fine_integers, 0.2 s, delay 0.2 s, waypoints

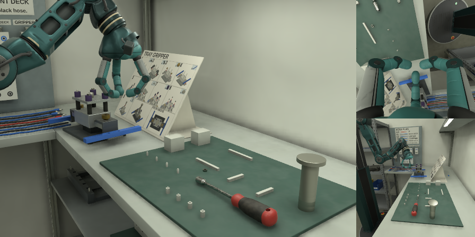R 438 3 198, 0 0 -100, -75 66 0, 20, tips 0 -18 137, 16 9 137, -16 9 137. Base. Camera 110 -756 361, 52 81 -26, 84 -54 0
43783,339,19840,12869,-28647,46,2004,0,-1822,13674,1592,919,13688,-1589,918,13690,0,0,0

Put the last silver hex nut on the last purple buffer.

43833,394,19786,12859,-28643,38,2028,0,-1810,13691,1564,945,13694,-1642,975,13689,6616,0,-1
